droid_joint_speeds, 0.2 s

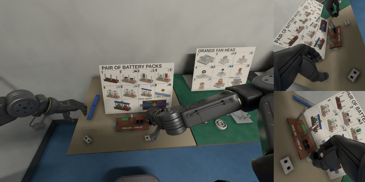R joints 89 45 -117 141 28 -71 80, 377 -93 103, 7 -12 -99, 87 50 0, 9, tips 12 23 104, 13 53 105, 5 37 55, -8 34 50, -18 33 45. L joints 107 85 -119 130 92 -43 -14, 395 246 158, -1 0 -100, -58 81 0, 41, tips 13 -13 104, 18 -66 105, 3 -66 105, -10 -66 102, -23 -68 92. Torso joints 731. Base. Camera 133 -4 601, 68 -4 -74, -7 -100 0

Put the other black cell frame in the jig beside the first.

[0.68, -0.81, -0.19, -0.08, 0.58, -0.23, 0.95, 1.00, 0.000, 0.000, 0.000, 0.000, 0.000, 0.000, 0.000, 0.000, 0.000, 0.000, 0.000, 0.000, -0.002, 0.005, -0.008, 0.00, 0.01, 0.00, 0.00, 0.01, 0.00, -0.01, 0.49, 0.000, 0.000, 0.000, 0.000, 0.000, 0.000, 0.000, 0.000, 0.000, 0.000, 0.000, 0.000, 0.000, 0.000, 0.000, -0.001, 0.000, 0.000, 0.00]
